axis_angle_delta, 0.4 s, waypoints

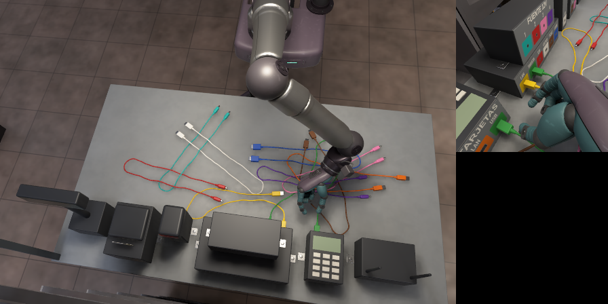R 590 207 877, 68 18 -71, 19 -98 -7, 15, tips 15 26 124, 15 68 125, 6 43 73, -10 40 66, -22 39 59. Base. Camera 884 68 1950, -38 -13 -91, -17 98 -7

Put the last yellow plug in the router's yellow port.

position: -2.0 -5.8 -0.3; rotation: -0.07 -0.03 1.00 32.0; gripper: 1.5; thumb: 0.0 0.0 0.0; index: 0.0 0.0 0.0; middle: 0.0 0.0 0.1; ring: 0.0 0.0 0.0; little: 0.1 0.0 0.0
base: 0.0 0.0 0.0
